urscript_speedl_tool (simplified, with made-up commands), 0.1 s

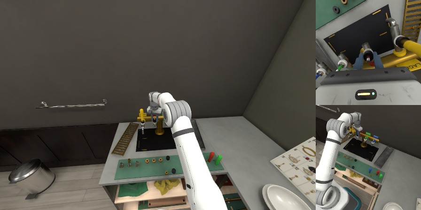R -27 579 686, 0 100 0, -97 0 24, 29. Base. Camera 806, 0 53 85, 100 0 0

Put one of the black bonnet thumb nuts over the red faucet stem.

speedl(in_tool([0.000, 0.000, 0.000, 0.00, 0.00, 2.05]), a=5)
rq_move(255)
set_base([0.000, 0.000, 0.00])
